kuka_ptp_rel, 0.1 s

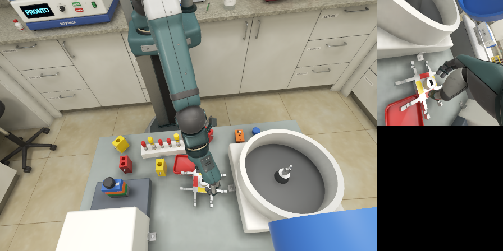R joints -9 55 86 11 -18, 679 98 75, -11 -20 -97, 91 38 -18, 48, tips 15 15 124, 24 78 126, 6 79 125. Torso joints 708. Base. Camera 900 64 669, -60 2 -80, 15 99 -8

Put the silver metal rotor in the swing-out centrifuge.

PTP_REL {A1 -0.04, A2 0.45, A3 -0.29, A4 0.09, A5 0.84}
